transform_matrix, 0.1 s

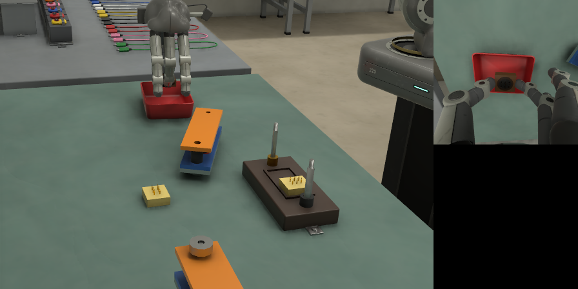R 473 -371 86, 1 1 -100, 41 91 2, 38, tips 0 -33 176, 30 94 176, 0 28 178, -30 95 176. Camera 1179 768 552, -54 -72 -43, -81 58 5
matrix: -0.912 0.411 0.007 0.473 0.411 0.912 0.014 -0.371 -0.001 0.015 -1.000 0.086; gripper: 0.038; thumb: 0.000 -0.033 0.176; index: 0.030 0.094 0.176; middle: 0.000 0.028 0.178; ring: -0.030 0.095 0.176

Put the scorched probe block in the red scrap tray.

matrix: -0.912 0.411 0.007 0.472 0.411 0.912 0.014 -0.374 -0.001 0.016 -1.000 0.066; gripper: 0.024; thumb: 0.000 -0.022 0.172; index: 0.030 0.094 0.177; middle: 0.000 0.011 0.172
